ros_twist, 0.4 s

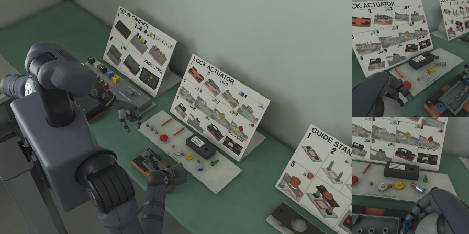R 389 -24 49, 6 45 -89, 99 -10 1, 4, tips 15 33 124, 16 59 126, 7 45 62, -10 42 56, -22 41 51. L 364 219 123, -10 -58 -81, -98 18 0, 14, tips 15 -26 125, 16 -67 125, 6 -44 74, -10 -40 66, -22 -39 60. Camera -113 -804 1388, 38 56 -73, 82 -57 -1

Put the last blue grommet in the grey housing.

right_twist: {linear: {x: 0.002, y: 0.002, z: -0.010}, angular: {x: 0.00, y: -0.04, z: 0.00}}
right_gripper: {position: 0.000}
right_thumb: {thumb_x: 0.000, thumb_y: 0.000, thumb_z: 0.000}
right_index: {index_x: 0.000, index_y: 0.000, index_z: 0.000}
right_middle: {middle_x: 0.000, middle_y: 0.000, middle_z: 0.000}
right_ring: {ring_x: 0.000, ring_y: 0.000, ring_z: 0.000}
right_little: {little_x: 0.000, little_y: 0.000, little_z: 0.000}
left_twist: {linear: {x: 0.000, y: 0.000, z: 0.000}, angular: {x: 0.00, y: 0.00, z: 0.00}}
left_gripper: {position: 0.014}
left_thumb: {thumb_x: 0.000, thumb_y: 0.000, thumb_z: 0.000}
left_index: {index_x: 0.000, index_y: 0.000, index_z: 0.000}
left_middle: {middle_x: 0.000, middle_y: 0.000, middle_z: 0.000}
left_ring: {ring_x: 0.000, ring_y: 0.000, ring_z: 0.000}
left_little: {little_x: 0.000, little_y: 0.000, little_z: 0.000}
